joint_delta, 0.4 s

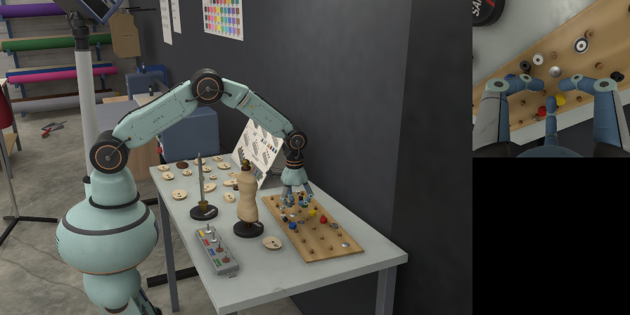R joints 13 50 77 1 49 -36, 587 -139 58, 0 0 -100, 93 37 0, 26, tips 0 -21 133, 18 11 133, -18 11 132. Torso joints 321. Base. Camera -77 -1394 782, 32 88 -35, 93 -35 -5

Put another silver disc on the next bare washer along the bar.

R496501499501500857510t500495500i504502500m496503500
